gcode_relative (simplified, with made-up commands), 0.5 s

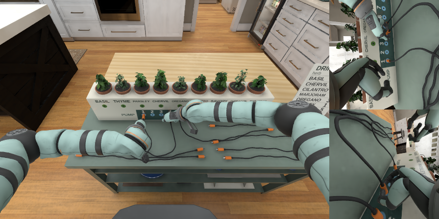R 550 -27 823, 48 -1 -88, 2 100 0, 2, tips 13 28 90, 16 48 92, 5 38 53. L 444 134 897, 29 57 -77, -89 45 0, 8, tips 14 -25 90, 15 -54 91, 5 -37 62. Base. Head 0 45. Camera 118 0 1411, 65 0 -76, 0 -100 0

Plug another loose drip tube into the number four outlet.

T1 G91 G1 X10.8 Y-1.3 Z0.2 A0.0 B0.0 C0.0 S0.0
